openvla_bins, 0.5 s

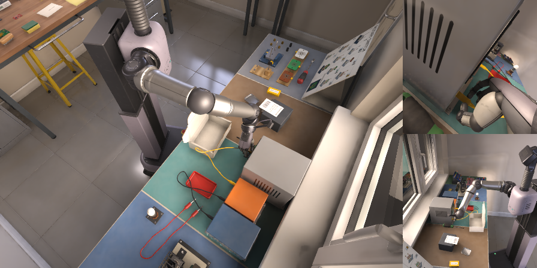R 221 89 1051, 30 64 71, -55 72 -42, 7, tips 17 24 91, 16 51 92, 5 38 53, -8 36 46. Base. Camera 1003, -4 -51 -86

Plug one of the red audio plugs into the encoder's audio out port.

121 115 114 128 128 128 30 127 129 128 127 129 128 128 127 134 128 126 135 128 128 128
